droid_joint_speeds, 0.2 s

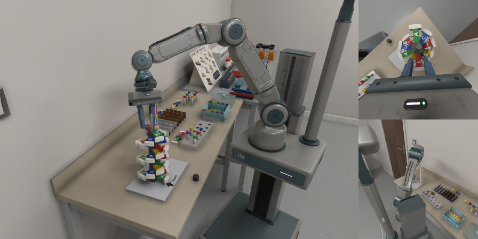R joints 61 30 29 84 7 70 -108, 518 -298 1041, 21 28 -94, 93 -36 10, 28. Torso joints 470. Base. Camera 1112 293 1491, -71 -54 -46, -61 79 2

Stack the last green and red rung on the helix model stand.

[0.02, -0.01, 0.01, -0.09, 0.00, 0.12, -0.03, 0.80, 0.000, 0.000, 0.000, 0.00]
